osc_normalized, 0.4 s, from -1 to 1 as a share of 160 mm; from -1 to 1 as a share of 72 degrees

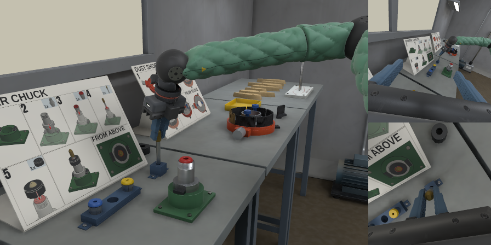R 702 -443 121, 31 -10 -94, -31 -95 0, 17. L 579 239 354, 42 -90 -14, -91 -42 3, 110. Base. Camera 169 312 429, 49 -82 -28, -86 -51 0

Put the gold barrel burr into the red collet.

[-0.325, 0.227, 0.320, 0.000, -0.001, 0.032, 0.99, -0.004, 0.004, 0.001, 0.000, 0.000, 0.000, -1.00, 0.000, 0.000, 0.000]
